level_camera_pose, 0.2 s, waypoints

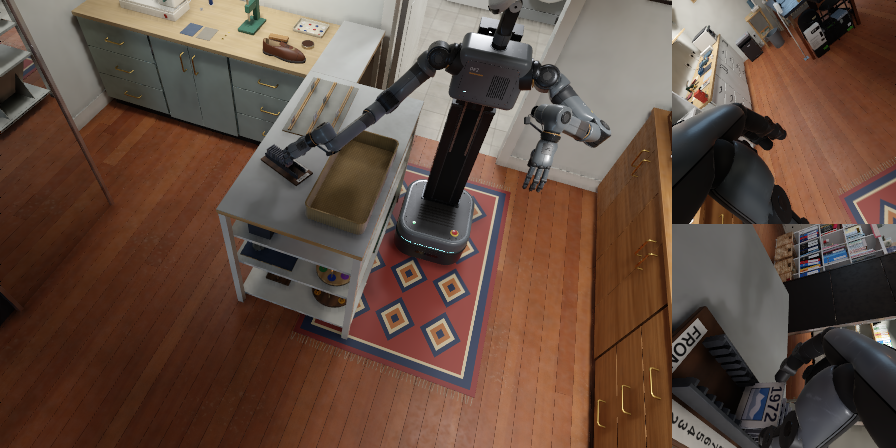R -125 1508 1511, -45 81 38, -74 -10 -67, 29, tips 16 14 124, 26 76 125, 6 44 70, -13 41 63. L 765 1202 1168, 0 100 0, 29 0 96, 96, tips 17 13 122, 29 -106 123, 6 -107 125, -18 -107 121. Base. Camera 1583, 4 79 61, 100 -6 0
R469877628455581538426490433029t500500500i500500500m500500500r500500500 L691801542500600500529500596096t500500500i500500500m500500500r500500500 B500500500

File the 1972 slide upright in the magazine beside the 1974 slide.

R469880628455581538426490433015t501503500i500497500
